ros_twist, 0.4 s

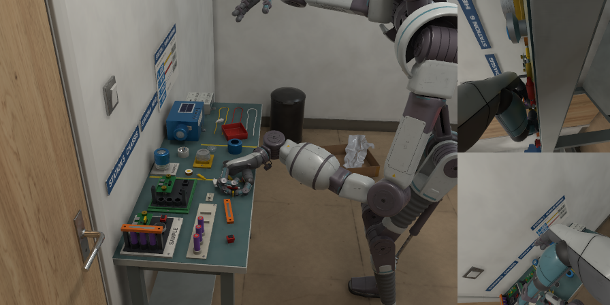R 603 25 1372, 46 73 -51, 70 -65 -30, 119, tips 21 -14 152, 30 130 154, 6 130 155. L 642 278 810, 7 90 -43, -98 -1 -17, 1, tips 23 -43 133, 27 -73 135, 9 -55 93. Base. Camera 504 1614 1807, 10 -85 -52, -99 -11 -1

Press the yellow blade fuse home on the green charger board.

right_twist: {linear: {x: 0.000, y: 0.000, z: 0.000}, angular: {x: 0.00, y: 0.00, z: 0.00}}
right_gripper: {position: 0.119}
right_thumb: {thumb_x: 0.000, thumb_y: 0.000, thumb_z: 0.000}
right_index: {index_x: 0.000, index_y: 0.000, index_z: 0.000}
right_middle: {middle_x: 0.000, middle_y: 0.000, middle_z: 0.000}
left_twist: {linear: {x: 0.000, y: 0.000, z: 0.000}, angular: {x: 0.00, y: 0.00, z: 0.00}}
left_gripper: {position: 0.000}
left_thumb: {thumb_x: 0.001, thumb_y: -0.012, thumb_z: 0.000}
left_index: {index_x: 0.000, index_y: 0.016, index_z: 0.000}
left_middle: {middle_x: 0.000, middle_y: 0.000, middle_z: 0.000}
cmd_vel: {linear: {x: 0.000, y: 0.000}, angular: {z: 0.000}}
